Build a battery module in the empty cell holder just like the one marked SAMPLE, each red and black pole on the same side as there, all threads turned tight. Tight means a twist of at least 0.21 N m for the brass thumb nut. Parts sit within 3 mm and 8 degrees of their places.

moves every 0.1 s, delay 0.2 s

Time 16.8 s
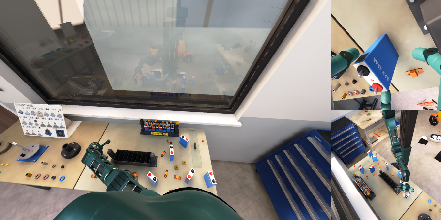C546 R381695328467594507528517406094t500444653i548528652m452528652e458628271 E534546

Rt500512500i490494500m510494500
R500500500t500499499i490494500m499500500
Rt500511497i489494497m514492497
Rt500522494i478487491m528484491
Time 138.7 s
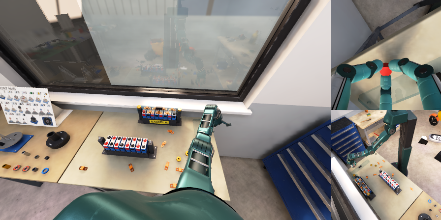C546 R585671366500600500409500459014t500486652i512507652m485508652e538616301 E534546

R500490500
hold
hold
hold
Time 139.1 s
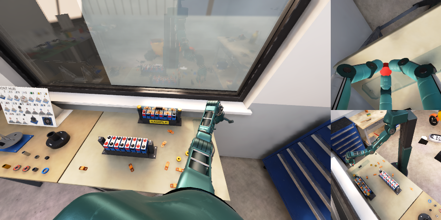C546 R585663366500600500409500459014t500486652i512507652m485508652e538615301 E534546

B499500500
B490500500
B476500500
B464500500
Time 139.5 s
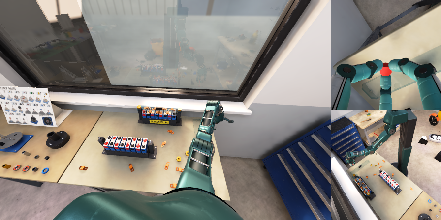C546 R585664366500600500409500459014t500486652i512507652m485508652e538615301 E534546

B462500500
B471500500
B486500500
hold
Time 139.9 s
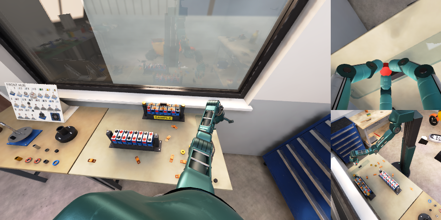C546 R585663367500600500409500459014t500486652i512507652m485508652e540615304 E534546

hold
hold
hold
hold
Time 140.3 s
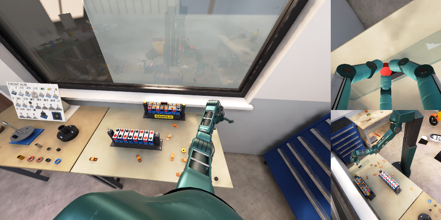C546 R584664365500600499409500459014t500486652i512507652m485508652e537615299 E534546

hold
hold
hold
hold
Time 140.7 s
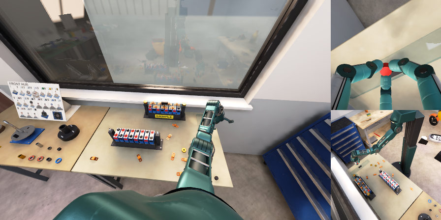C546 R585663366500600500409500459014t500486652i512507652m485508652e539615302 E534546

R492498499499499500500
R483496500497498500500
R470495501494497500500
R458494502492495500500
